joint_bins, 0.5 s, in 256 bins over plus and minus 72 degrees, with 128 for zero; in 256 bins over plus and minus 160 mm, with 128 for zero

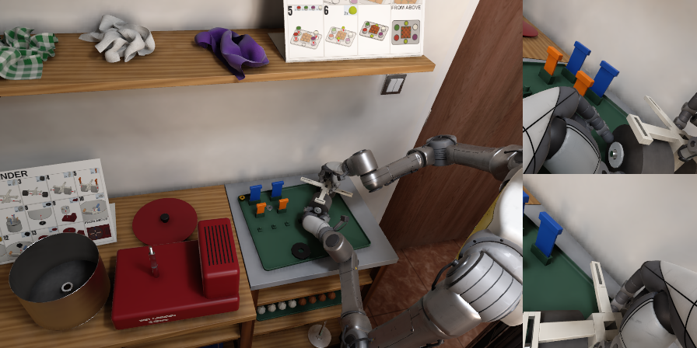R joints 45 42 -66 112 20 -87 92, 629 -148 912, 1 4 -100, 96 -27 0, 18, tips 15 28 133, 17 77 135, 7 48 68, -11 46 60. L joints 13 16 -51 92 -30 -29 129, 596 -57 866, 31 -85 -43, -94 -35 1, 23, tips 14 -23 134, 17 -79 136, 7 -47 80, -11 -44 71. Torso joints 808. Base. Camera 176 842 1915, 46 -58 -67, -74 -67 7

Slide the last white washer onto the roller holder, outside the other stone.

128 128 128 128 128 128 128 9 128 128 128 128 128 128 128 128 128 128 128 128 128 132 127 130 128 128 130 57 128 128 128 128 128 128 128 128 128 128 128 128 128 128 128 128
